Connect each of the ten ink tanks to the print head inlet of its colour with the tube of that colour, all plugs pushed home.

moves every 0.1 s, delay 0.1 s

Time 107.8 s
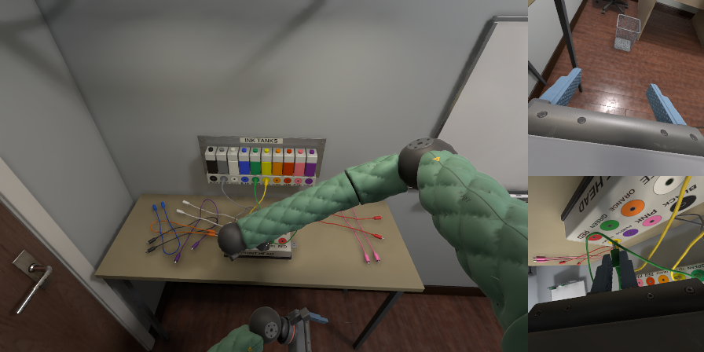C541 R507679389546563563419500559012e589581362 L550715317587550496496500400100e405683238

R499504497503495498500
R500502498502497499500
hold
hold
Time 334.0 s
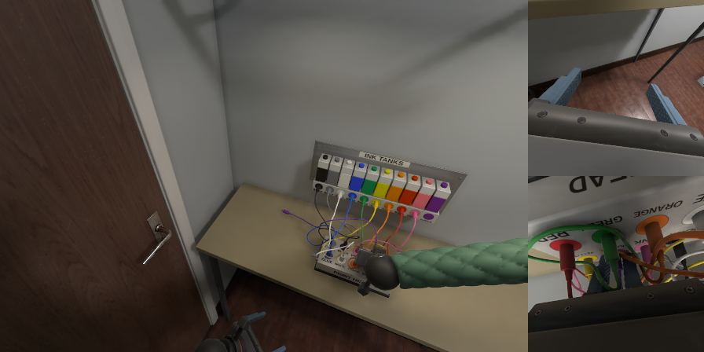C541 R592689374527571566408499539020e674578304 L508714324574550545552500415100e392673200

R499484499e502491500
R499477500e505486498
R500477502
R501482503
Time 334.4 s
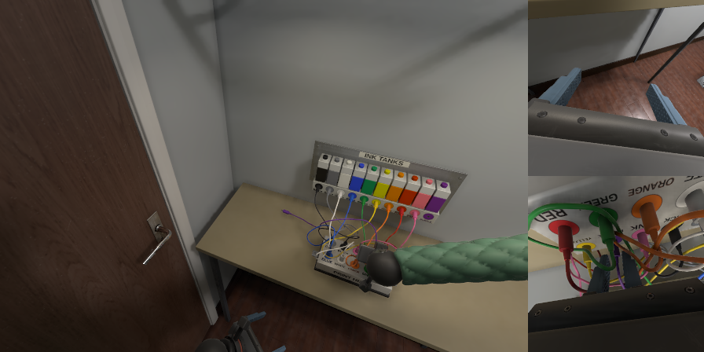C541 R592682374527570566408499539020e676573303 L508714324574550545552500415100e392673200

R501491504
R500496503
R500499502
hold
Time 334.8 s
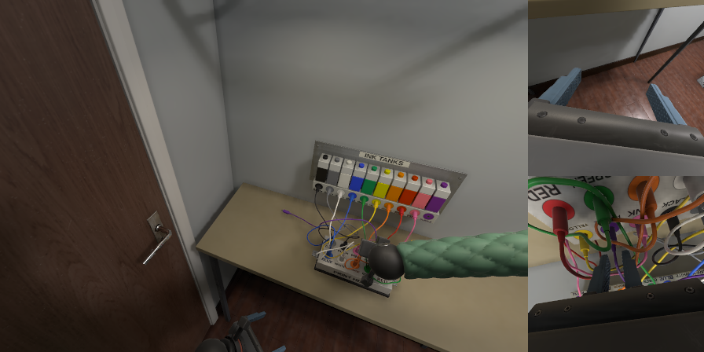C541 R593680376527570566408499539019e676572303 L508714325574550545552500415100e392673200

hold
R498498498501500500490
hold
hold
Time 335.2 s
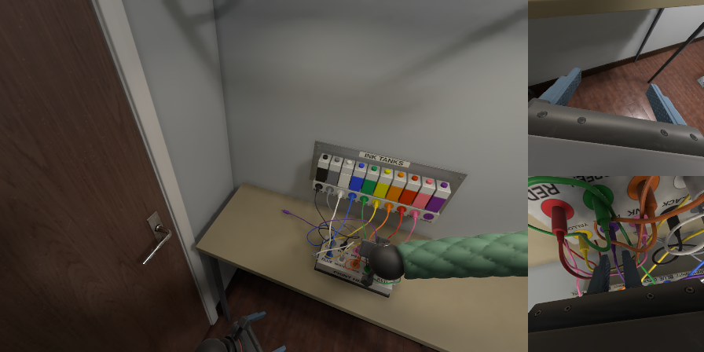C541 R593680376527570566408499539010e676573302 L508714325574550545552500415100e392673200

hold
R499500500
R499504500
R499507499499500500500
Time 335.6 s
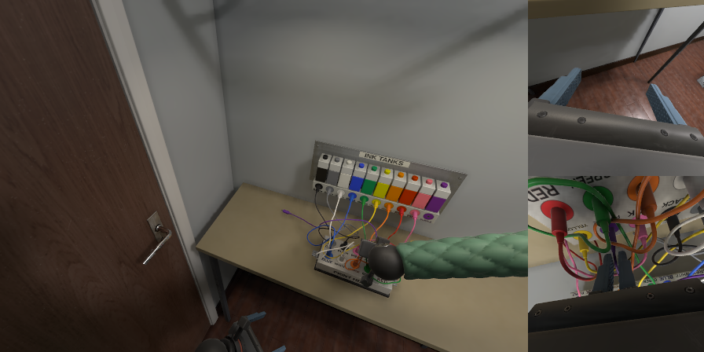C541 R593681376527570566408499539009e676573303 L508714325574550545552500415100e392673200

R500510498
R500511498499500501500
R500511498498501501500
R501512498
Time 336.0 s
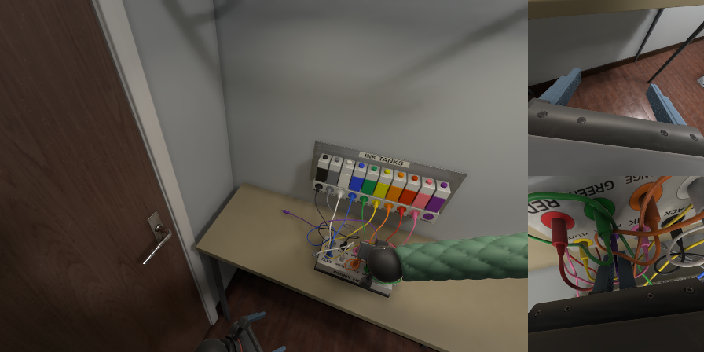C540 R593683377527571565408498540009e676575304 L508715325574550545552500415100e392673200

hold
hold
R501505498499500500500
R501499498500500500500
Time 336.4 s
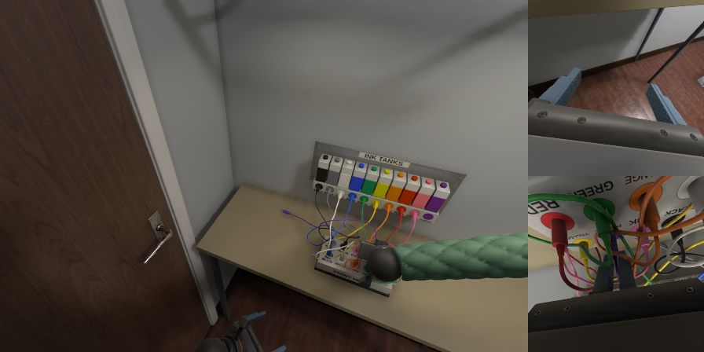C540 R594683377528570566408499540009e676575304 L509715325574550545552500415100e393673201

R501498498
R500498498499500500517
hold
R499498498
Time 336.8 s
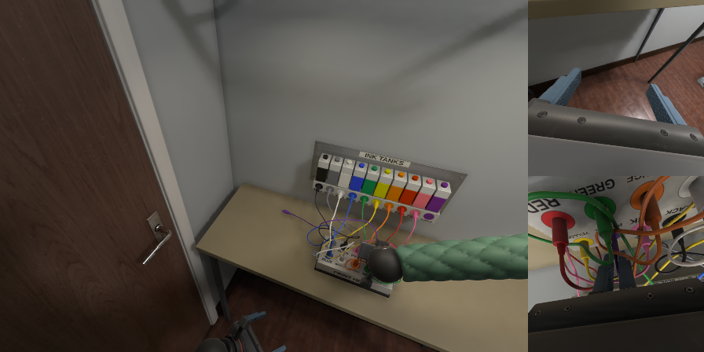C541 R593683376527570566408499540013e676575303 L508714324574550545552500415100e392673199

hold
R499497499
R497491495e501494501
R495484491
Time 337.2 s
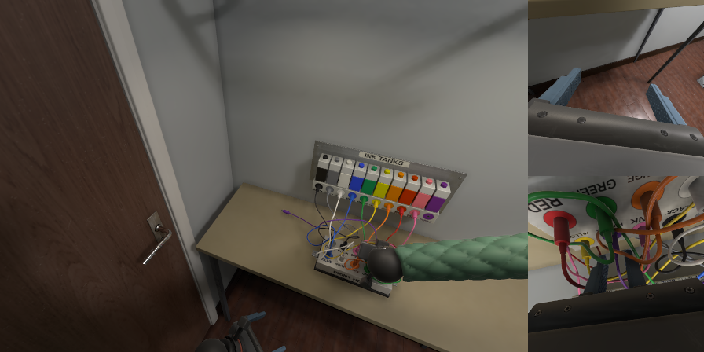C541 R593682375528570566408499540026e676574303 L508714324574550545552500415100e392673200

R493478490
R492475491499502501500
R487471491495508502500
R481470493492515504500
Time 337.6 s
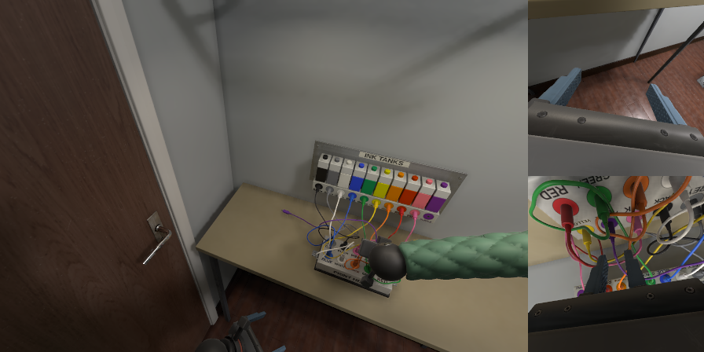C541 R590672372529572562410498544026e677570302 L508714325574550545552500415100e391673200

R473470497490519506500e482492530
R468474502489521507500e478494535
R463477506489522509500e474497537
R462482509490522510500e472501535
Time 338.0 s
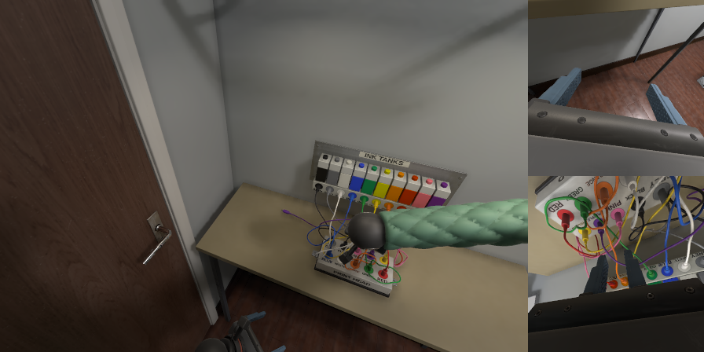C541 R578661372536584541427498569026e669568315 L508714325574550545552500415100e392673200

R461486513491522510500
R461490515492522511500
R461494518493522512500
R462498521494521512500
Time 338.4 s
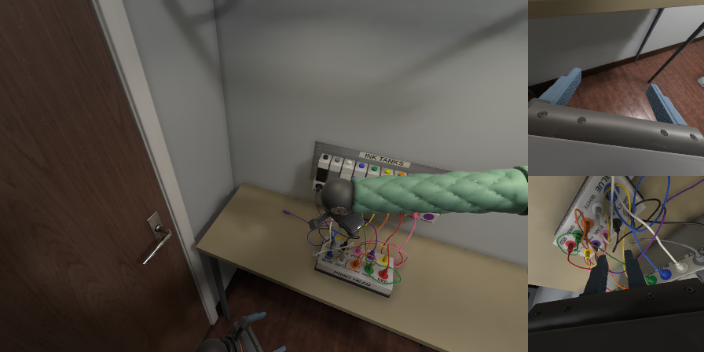C541 R563657377533592521450498587026e660570325 L509715324574550545552500415100e392673199

R462501523495521513500
R462503525496521513500e476515519
R464506526497521513500e478516516
R465508527498521514500e479519513
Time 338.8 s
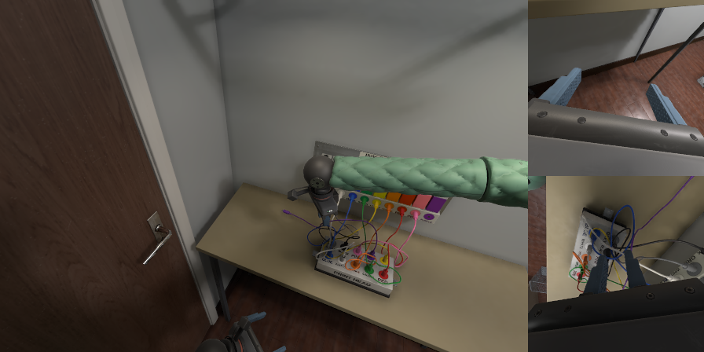C541 R546659389516599504484499599026e648577335 L509714324574550545552500415100e392673199

R467511528499521514500
R469513530501521514500
R471516531502522514500
R473517532503522514500
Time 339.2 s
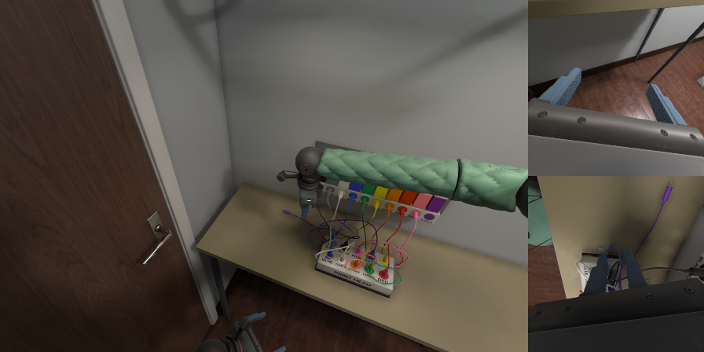C541 R533665402497600501516500599026e641587338 L509714324574550545552500415100e393673199

R475520533504521514500
R478522533506521513500e485525501
R481525533507522513500
R486526533508521512500
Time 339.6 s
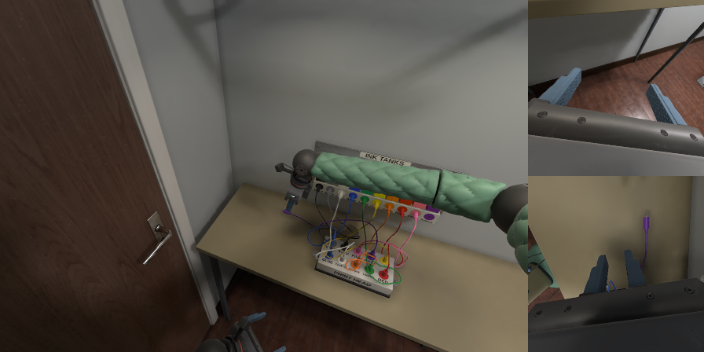C541 R523674416479597511546500589026e635597338 L509715324574550545552500415100e393673199

R491527530508519511500
R495525526508518510500
R501522520507515508500
R504517515506511505500
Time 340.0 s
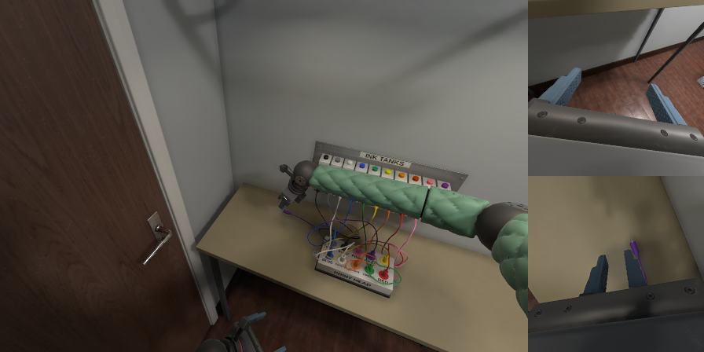C541 R520684427471592525566501575026e632606336 L509715324574550545552500415100e393673199

R505512509505508503500
R504507505504506502500
R503502502
R501500500
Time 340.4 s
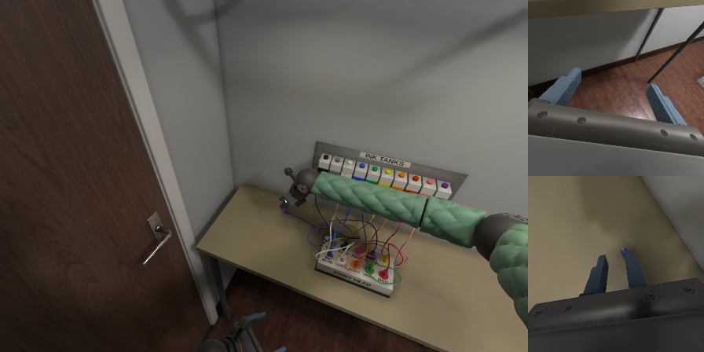C541 R522689431470589533574500567026e632612333 L509715324574550545552500415100e392673199

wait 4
R500499498
hold
hold
R500498499
hold
hold
R503506501501500501500e498501501
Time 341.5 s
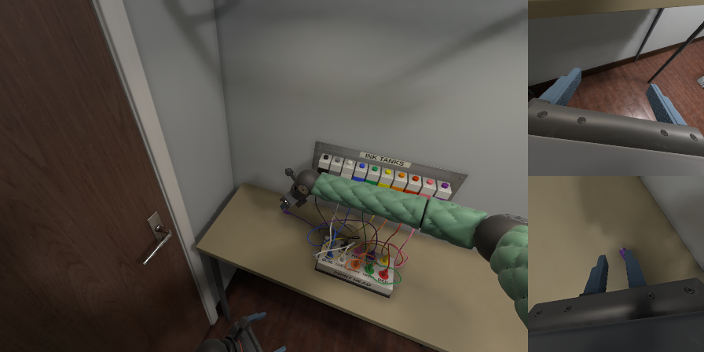C541 R523689431470589534574499568026e632612332 L509715324574550545552500415100e392673199

R506513503502500502500
R507519504502499502500
R505519503502499502500
R503517502
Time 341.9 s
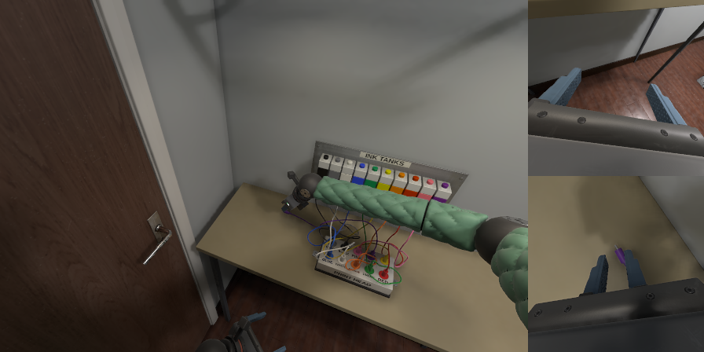C541 R525696433468588535573500568026e633615331 L509714324574550545552500415100e392673199

R500513501
R499509500
R499504499
hold
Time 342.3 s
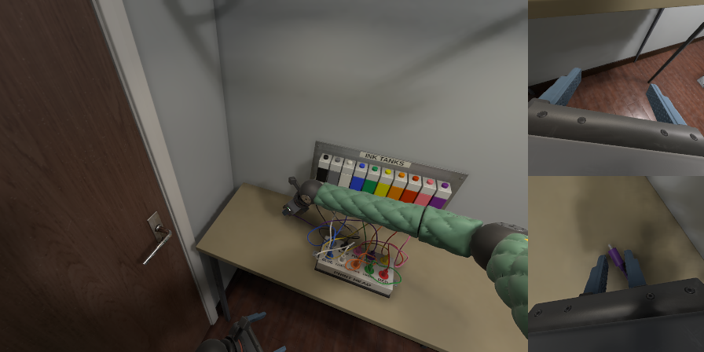C541 R525701433467587536573500568026e631617330 L509714324574550545552500415100e392673199

R499499499
R499499499500500500474
hold
hold
hold
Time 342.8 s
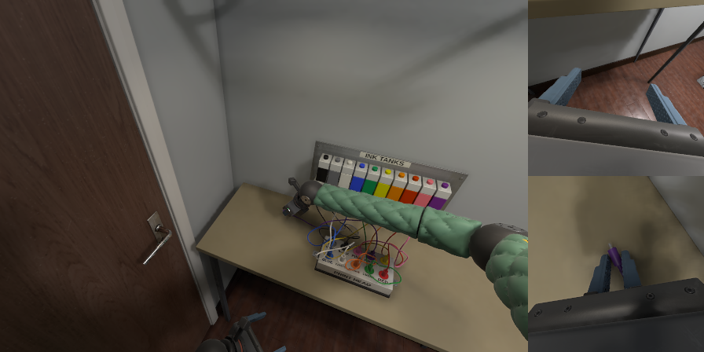C541 R525702433467587536573500568013e631617330 L509714324574550545552500415100e392673199

hold
hold
R496488496
R493477492500501500500
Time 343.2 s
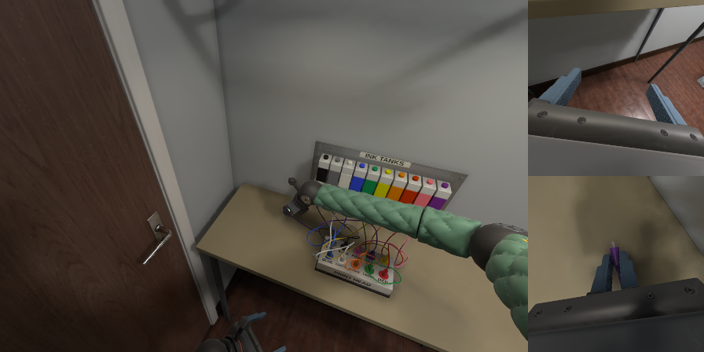C541 R525701433467587536573500568013e631617330 L509714324574550545552500415100e393673199

R493466487500504500500
R495460483500507499500e510487501
R499454480500509499500
R504451477499509500500
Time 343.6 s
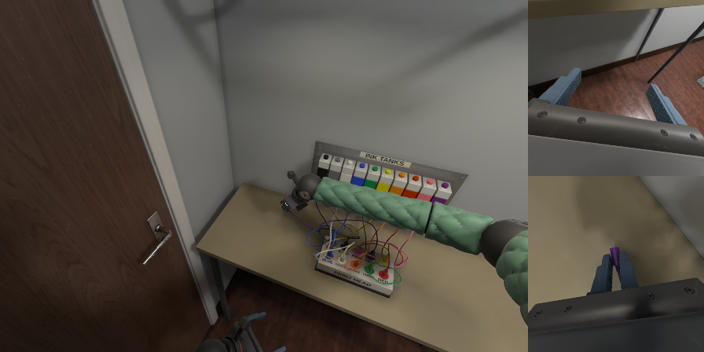C541 R523684427471587539579499561013e637611330 L509714324574550545552500415100e392673199

R511451476499510500500
R516452476499510500500
R521455475499510499500e523482490
R526457474499510499500e525480488
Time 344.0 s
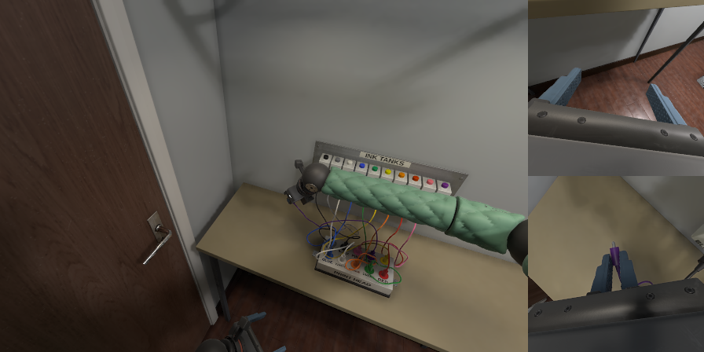C541 R529665417477588542587499549013e647605325 L509714324574550545552500415100e392673199

R528461474499510500500e526482484
R532463474499510500500e527483481
R535466475499510500500e527483479
R538469475499510499500e528484476
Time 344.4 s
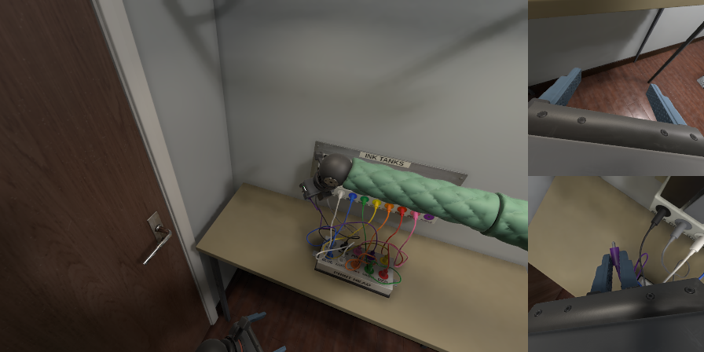C541 R543649406483588544593500536013e659597317 L509714324574550545552500415100e392673199

R541471475500511499500e529482473
R543474475500510500500
R544478476499510500500
R545481477499510500500
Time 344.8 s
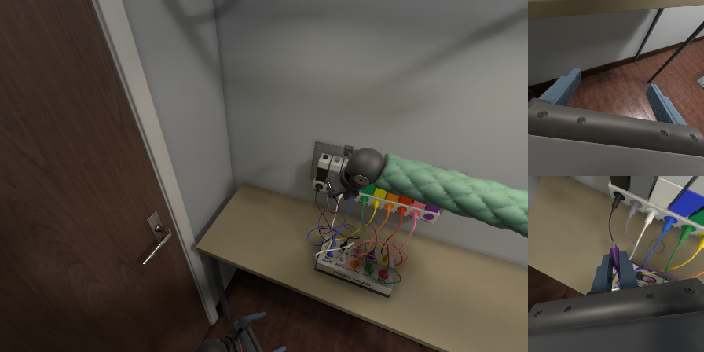C541 R561639396490589546598500521013e672589303 L508714324574550545552500415100e392673199

R546484478499510499500
R548487479499510499500e525480463
R549489479500510500500e524479460
R549493480500510500500e522480459
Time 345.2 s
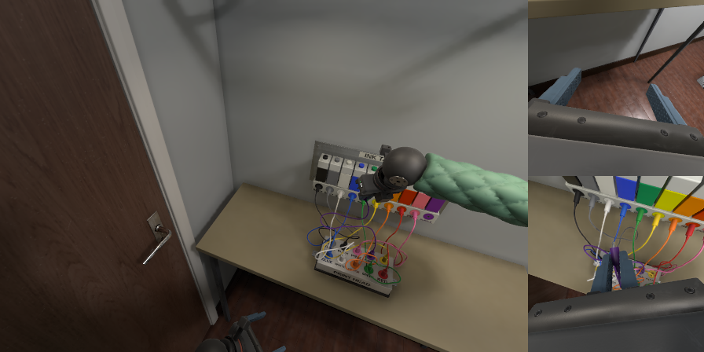C541 R582633387497589546600500506013e683581286 L508714324574550545552500415100e392673200

R551497481499510500500
R551501482499510500500
R551505484500510499500
R550509486500510499500
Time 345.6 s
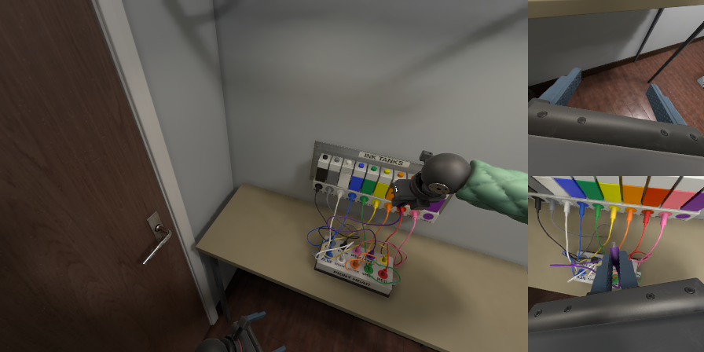C540 R604634381504589545600500491013e691573268 L508714325574550545552500415100e391673200

R551516489500511500500
R549521492500511500500
R544528497500510500500
R538533502500510500500
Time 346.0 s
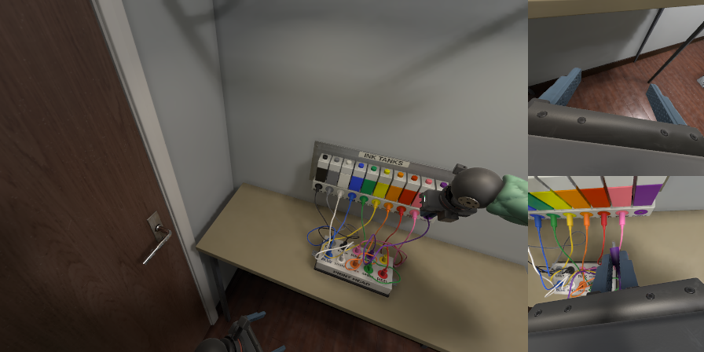C540 R625644378511589544597500476013e694569256 L508714325574550545552500415100e391673201

R530536507500509499500
R521534511500508499500e497510511
R513529513500507500500
R507520513500506500500
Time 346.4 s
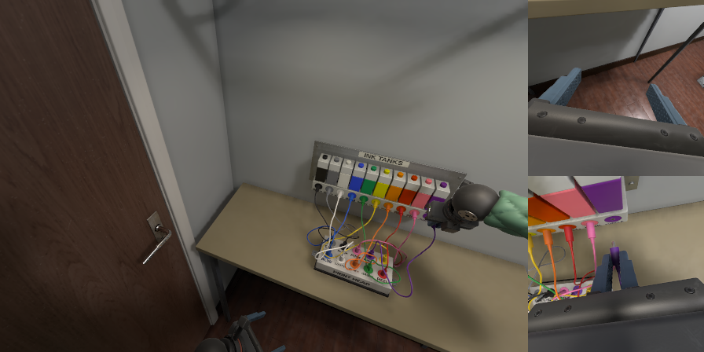C540 R635658382516589542593500465013e692572259 L508715325574550545552500415100e391673200

R504514509500504499500
R502507506500502500500
R501502503500501500500
hold
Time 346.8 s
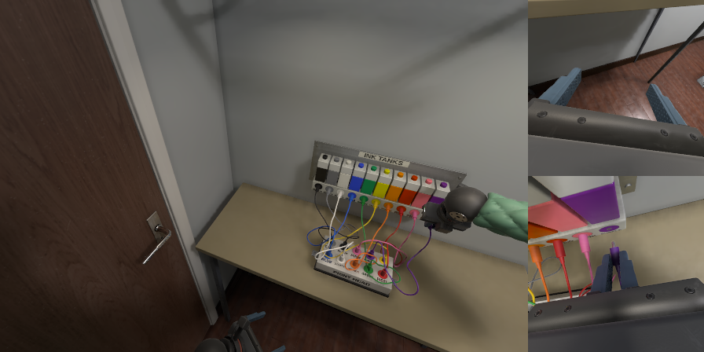C541 R637663386518590541592500461013e691575262 L508714325574550545552500415100e391673200

hold
hold
hold
R498498500
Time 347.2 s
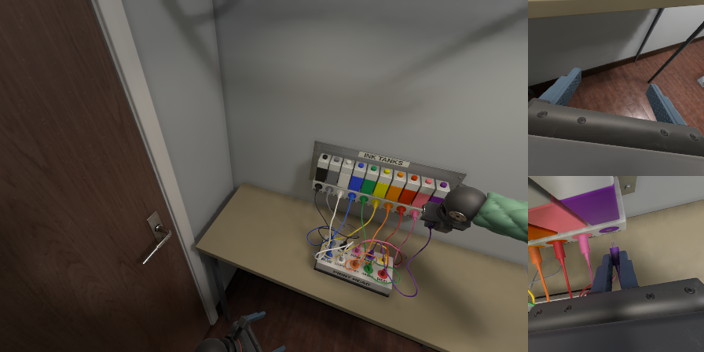C540 R637663386518590541592500461013e691576262 L508714325574550545552500415100e391673200

hold
hold
hold
R500499503501501500500
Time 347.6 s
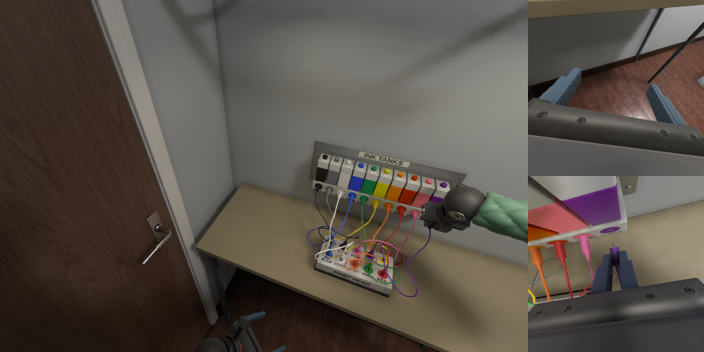C541 R637663386518590541592500461013e691576262 L508714325574550545552500415100e391673200

R501500507502502499500
R501500507
R501499506
R501498505
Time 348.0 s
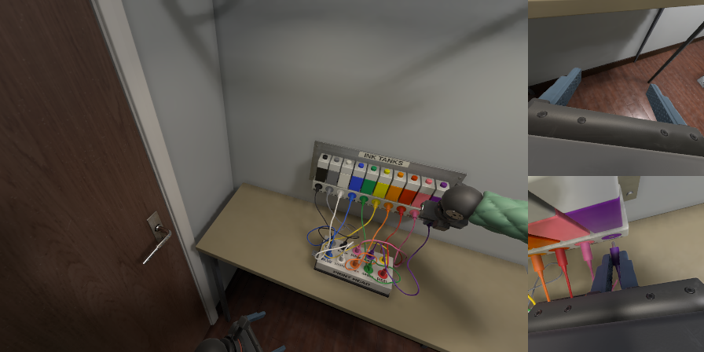C541 R638664389519589542591499459013e691577264 L508714325574550545552500415100e391673200

R502498505
R503497507501500500500
R504497508502500499500
R504497508
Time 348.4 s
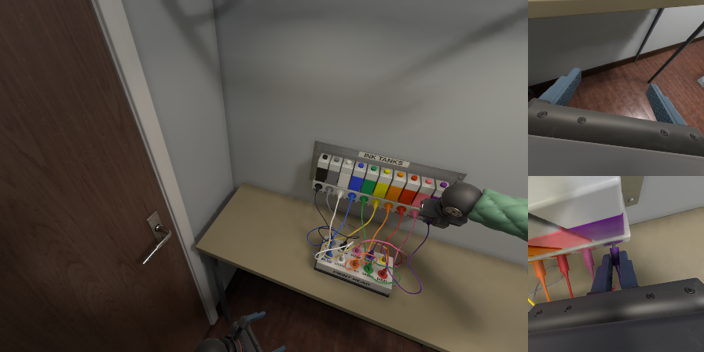C540 R639664391519589542591500459013e690578266 L508714325574550545552500415100e391673200

R504498506503500499500
hold
hold
R504498507
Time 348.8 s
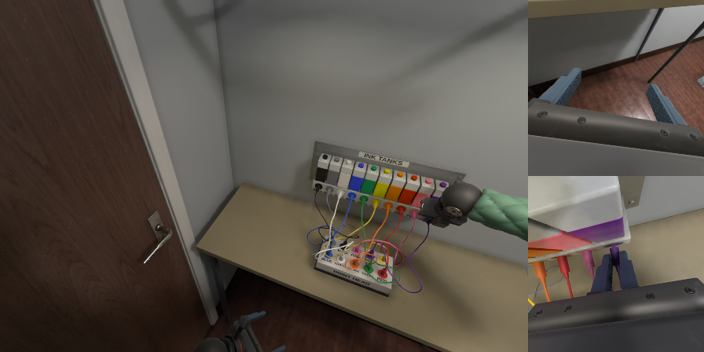C540 R639664392519589542591500459012e691578266 L508714326574550545552500415100e392673201

R505497509503500498500
R505497511504500498500
R505497510
R505497508
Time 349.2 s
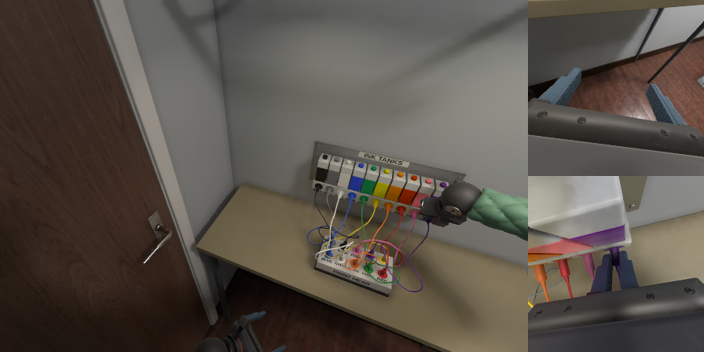C540 R640664393519588543591500460013e691578267 L508714326574550545552500415100e392673201

hold
hold
R502497503501501499500
R500497498499501500500
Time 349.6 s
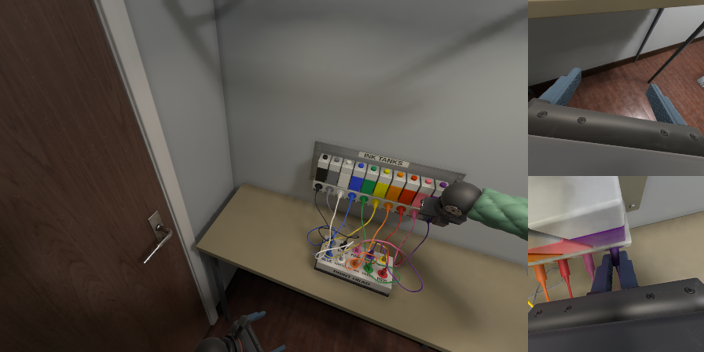C540 R640664393519589543591500460013e691578267 L508715326574550545552500415100e392673202

R499497497
R499497497500500499513
hold
hold
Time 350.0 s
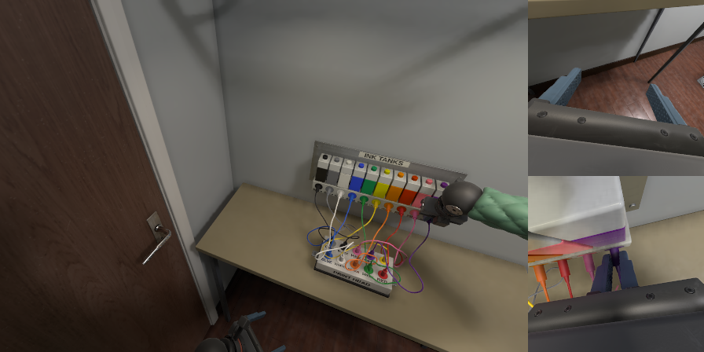C541 R639664392519589542591499460026e690578265 L508715325574550545552500415100e391673200

R499498498
R499497498
R497493494
R495487490
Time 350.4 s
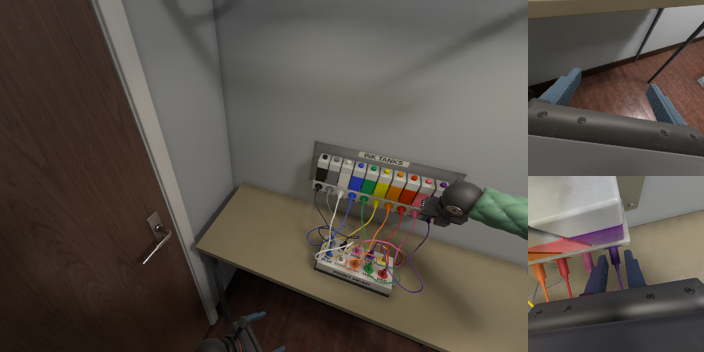C541 R639663391519589542591499459025e691577265 L508714325574550545552500415100e391673200

R495480490
R495476490500500501500
R493474484498500501500
R490475476496500502500
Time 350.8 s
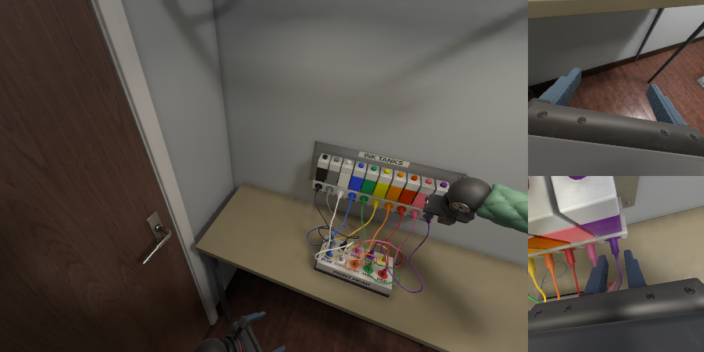C541 R637654386519589541591500459025e692573260 L508714325574550545552500415100e391673200

R487490467494500503500
R486509461494500503500
R487518462494500502500
R488518464494500502500
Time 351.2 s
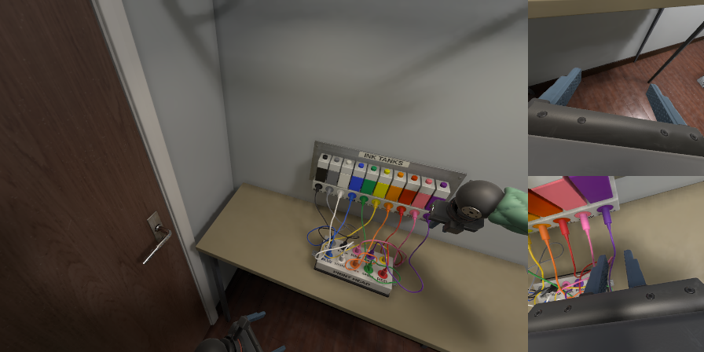C540 R632656371515593533591500459025e694570254 L508714325574550545552500415100e391673200

R490512471495500502500
R490508475496500502500
R493503483
R495500488498500501500
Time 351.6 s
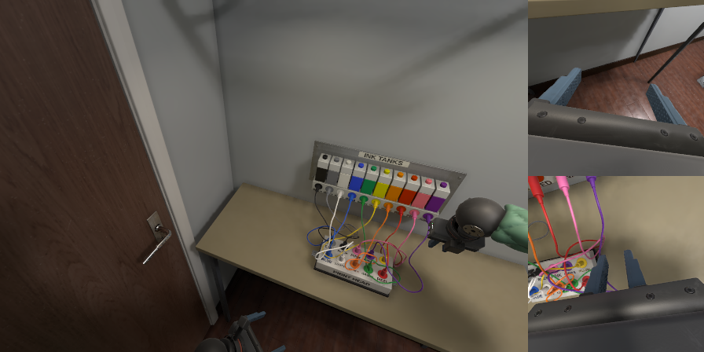C540 R629660361513595528591500459025e694569251 L508714325574550545552500415100e391673200

R497498493
hold
hold
hold
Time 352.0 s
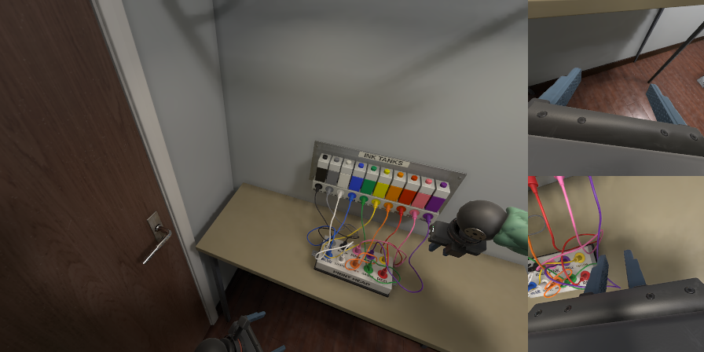C540 R628660360512596527591500459025e695568250 L508714325574550545552500415100e391673200

hold
hold
hold
hold
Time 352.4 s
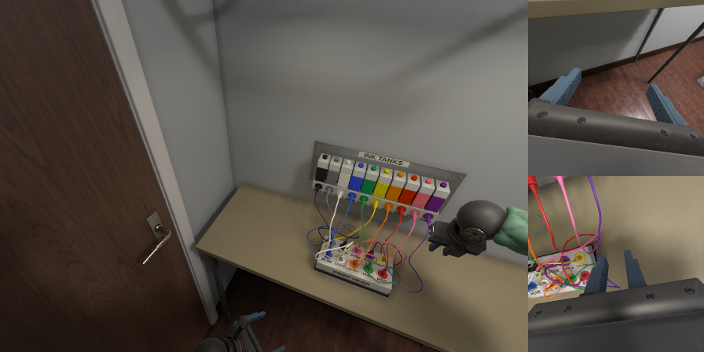C540 R628660360512596527591500459025e694568250 L508714325574550545552500415100e391673200

hold
hold
hold
hold
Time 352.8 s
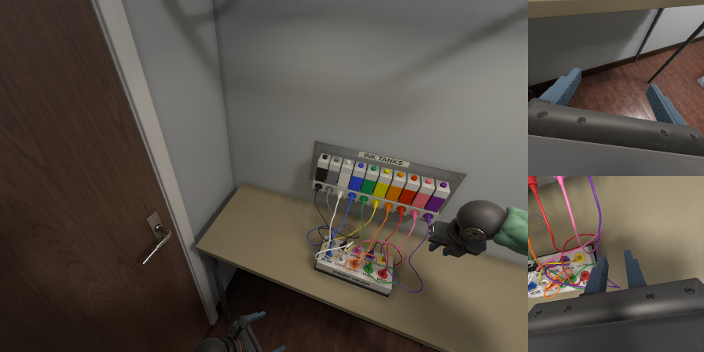C540 R628660360512596527591500459025e694568250 L508714325574550545552500415100e391673200

done
